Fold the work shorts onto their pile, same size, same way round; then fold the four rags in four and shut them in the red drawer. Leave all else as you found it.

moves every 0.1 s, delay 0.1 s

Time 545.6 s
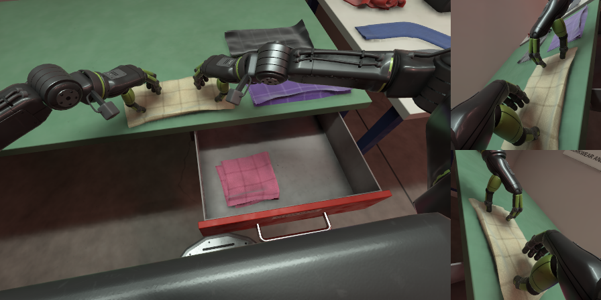C560 R489611361476596516421471554047t515516625i521577625m504578626r488577621l472580610e591560317 L449611354517596523443529423050t517487625i521422626m504423626r487423622l473420609e378571266 E490560

R499481498498495497500r500501500e496479504 L502481499497505502500t498496500
R499487498499497498500e496486503 L502487499498503502500
R500493499e499493501 L501492499t499497500
R500497499500499500500e498499501 L501497499500501500500
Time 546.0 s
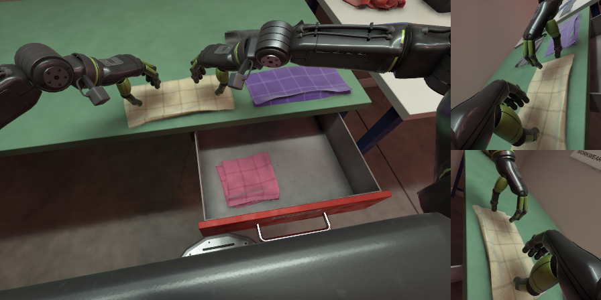C560 R489604361479597513417475549048t515515625i521578625m504578626r488579621l472581610e590550318 L449604354515597518438524426049t516486625i521422625m504422626r487422622l473419609e379567269 E490560

hold
hold
hold
hold
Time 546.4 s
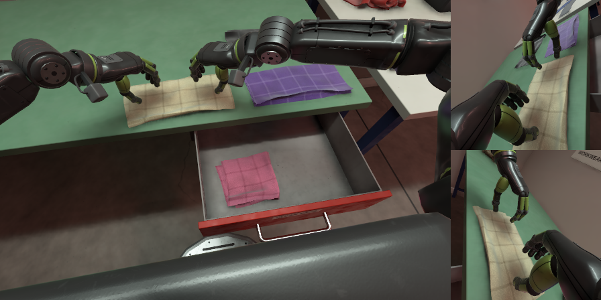C560 R489604361479597513416475549048t515515625i521578625m504578626r488579621l472581610e590550318 L449604354515597518437524426048t515485625i521422625m504422626r487422622l473419609e379567269 E490560

L501499499
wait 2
R500498503499497498500 L502497497499503501500
R498497508499493497500 L503495494499506502500
R494495513499489496500 L505494492499510504500
R491495515499485495500 L507494490498513505500
